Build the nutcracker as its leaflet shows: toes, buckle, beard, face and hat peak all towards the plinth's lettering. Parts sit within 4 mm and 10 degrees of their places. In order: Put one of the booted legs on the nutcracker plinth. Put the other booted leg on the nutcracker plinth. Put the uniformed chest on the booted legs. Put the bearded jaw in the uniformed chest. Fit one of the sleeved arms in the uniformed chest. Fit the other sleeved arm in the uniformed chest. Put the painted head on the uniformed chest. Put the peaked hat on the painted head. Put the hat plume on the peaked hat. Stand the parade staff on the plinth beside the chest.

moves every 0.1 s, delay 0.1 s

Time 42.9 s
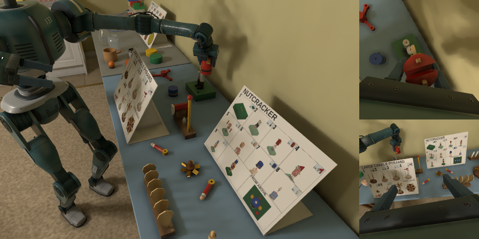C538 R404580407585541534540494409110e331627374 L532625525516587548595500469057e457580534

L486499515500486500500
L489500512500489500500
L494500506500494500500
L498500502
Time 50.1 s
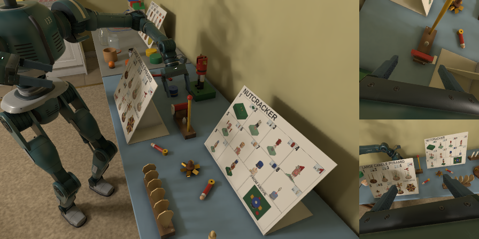C538 R404580407585541534540494409110e331627374 L498645484523587456411500454097e445587571

L497504496500508500500
hold
L500500500
hold
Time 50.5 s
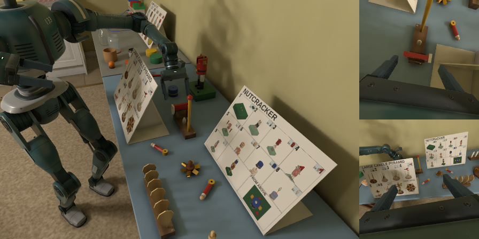C538 R404580407585541534540494409110e331627374 L496647482516587453406500467097e445588569

L500501499
L503508496
L506516493500498500500
L507523490
L507526487
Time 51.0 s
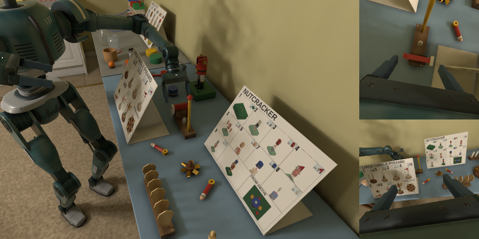C538 R404580407585541534540494409110e331627374 L497651480517587453406500465097e446590567

L505523488
L503517491
L502509496
L501503499
